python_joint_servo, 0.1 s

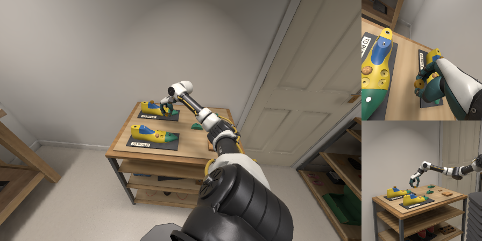R joints 26 60 78 66 -70 -17, 497 -588 929, 0 0 -100, 100 10 0, 19, tips 15 27 124, 25 60 126, 7 62 125, -10 43 56, -22 42 51. Torso joints 324. Base. Head -56 38. Camera 65 -78 1435, 41 -65 -64, -82 -57 4
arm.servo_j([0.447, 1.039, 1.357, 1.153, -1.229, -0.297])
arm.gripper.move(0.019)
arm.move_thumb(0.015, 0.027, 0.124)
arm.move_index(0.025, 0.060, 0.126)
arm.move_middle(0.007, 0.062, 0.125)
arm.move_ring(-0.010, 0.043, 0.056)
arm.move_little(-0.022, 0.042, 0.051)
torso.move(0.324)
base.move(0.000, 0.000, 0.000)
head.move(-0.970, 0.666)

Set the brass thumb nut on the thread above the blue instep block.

arm.servo_j([0.525, 0.999, 1.357, 1.202, -1.341, -0.444])
arm.gripper.move(0.004)
arm.move_thumb(0.021, 0.056, 0.114)
arm.move_index(0.021, 0.045, 0.120)
arm.move_middle(0.006, 0.050, 0.120)
